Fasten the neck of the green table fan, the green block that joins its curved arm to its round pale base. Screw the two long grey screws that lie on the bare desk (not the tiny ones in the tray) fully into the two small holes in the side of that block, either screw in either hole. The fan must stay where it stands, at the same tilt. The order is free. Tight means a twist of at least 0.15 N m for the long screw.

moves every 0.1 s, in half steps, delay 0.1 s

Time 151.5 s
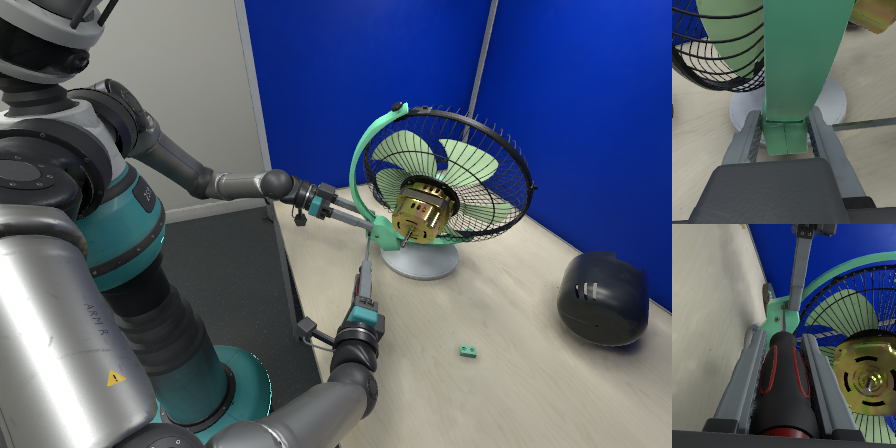C536 R514605361516503599531405498030e469560264 L519603399592535484483500401038e406596441

R502498504
R502498506
R504498509
R503498514504500509500
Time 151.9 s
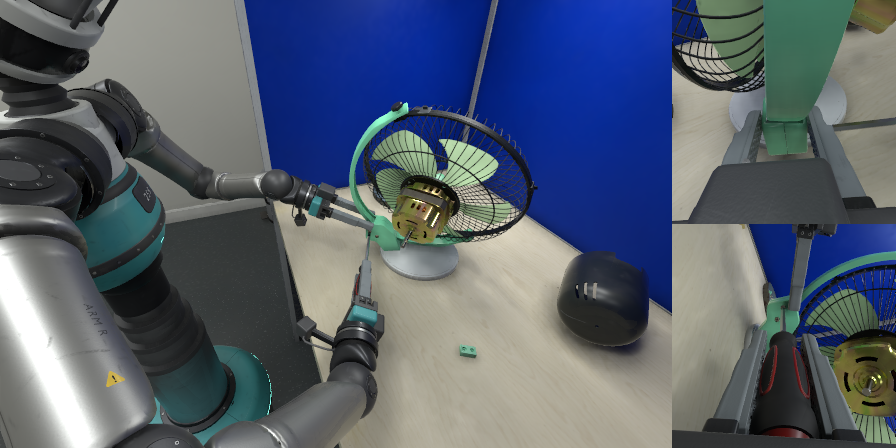C536 R514605361516503599531405498030e469560264 L519603399592535484483500401038e406596441

R502496514512502549500
R502496514519504594500
R503494512522504616500
R503494512523504620500
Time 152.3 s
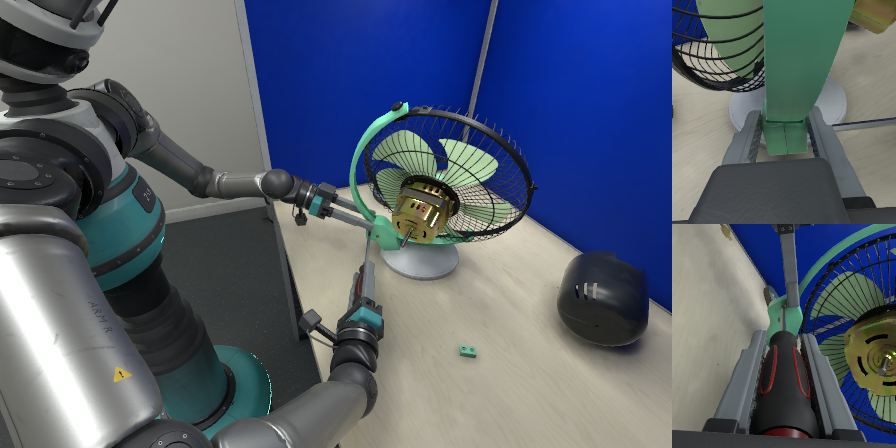C536 R514605362517502599561421491030e470560265 L520603399592535484482500402038e406595441

R503494512523506620500e515486511
R503494512523506620500e515486511
R505494511523504620500
R505496511524506622500
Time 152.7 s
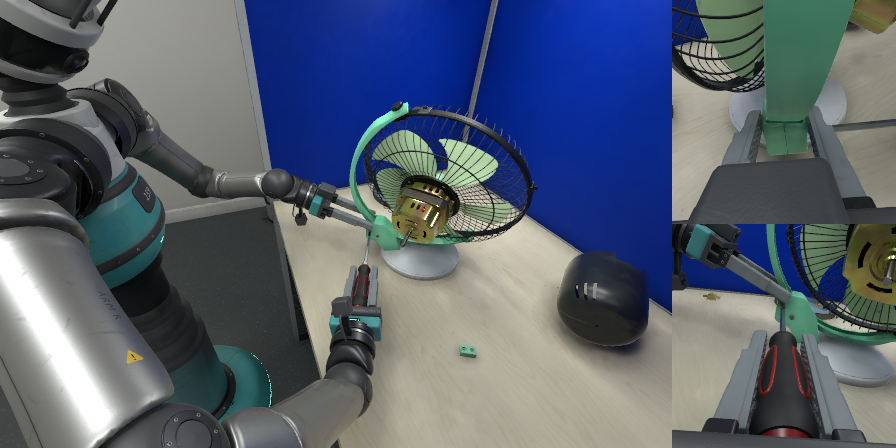C536 R514605362520501598598499480030e472557267 L520603399592535483482500402038e406595441

R505496511524506622500
R505498511523506620500
R503500512521506621500
R502500510521506621500
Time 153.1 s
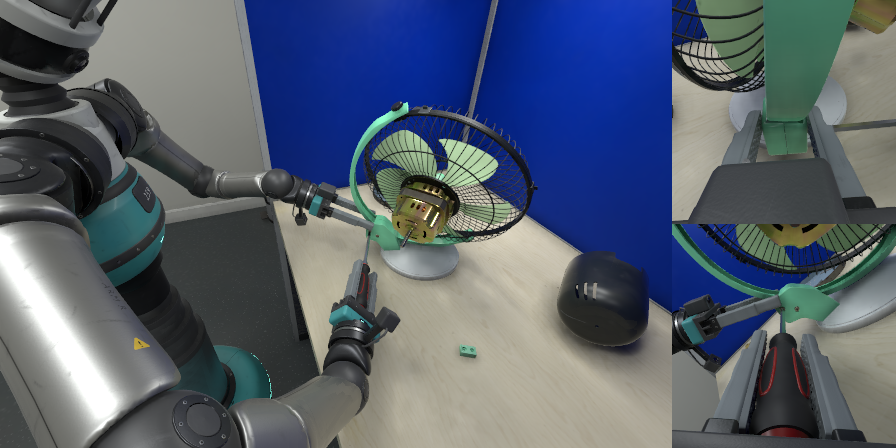C536 R515605362523501597561577484030e474555267 L520603399592535483482500402038e406595441

R500500511522504623500e506490504
R500500511521504615500
R499498503514502572500
R498496496506500519500
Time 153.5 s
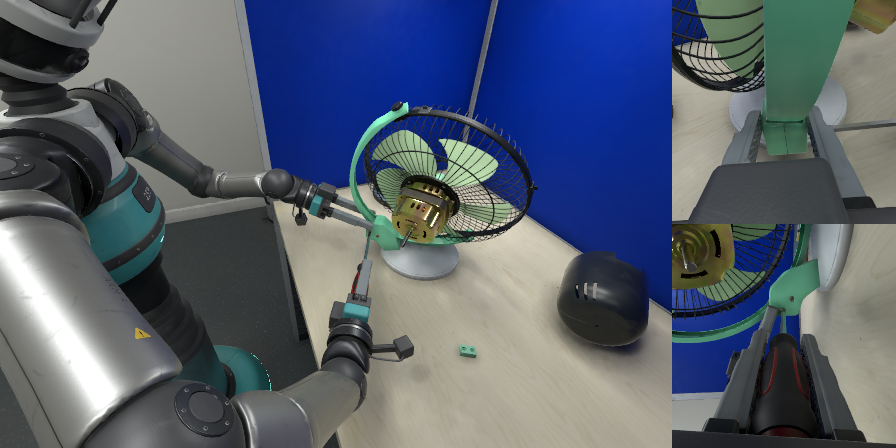C536 R515606362525506597480598499030e475552268 L520603399592535483482500402038e406595441

R498496496495498457500
R497496499486498408500
R498496501483496386500
R500496500482496382500e496512500
